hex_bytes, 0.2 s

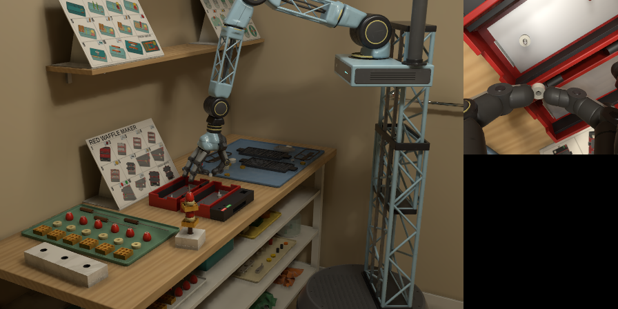R -89 723 2090, -10 99 -5, -88 -12 -46, 10, tips 0 -20 158, 30 94 177, 0 13 160, -30 94 176. Camera 825, 0 29 96, 100 0 0

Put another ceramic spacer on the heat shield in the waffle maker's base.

A3499A83080683B67AFFF800800800800800800800800800800800800
